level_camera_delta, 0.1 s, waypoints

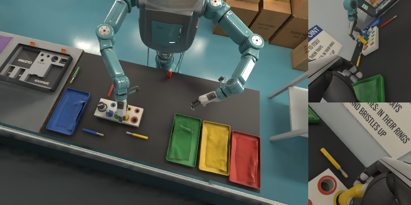R -160 904 294, -1 100 -1, -14 -1 -99, 23, tips 15 27 124, 21 64 125, 4 64 125. L 273 861 339, -16 98 -11, 94 19 28, 64, tips 15 -7 124, 21 -86 125, 4 -86 125. Base. Camera 1003, 1 92 38, 100 -2 0

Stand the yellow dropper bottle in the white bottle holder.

R500517501501500499485t501515496i499490497m500494498 L500500500500500500499t500500500i500500500m500500500 B500500500
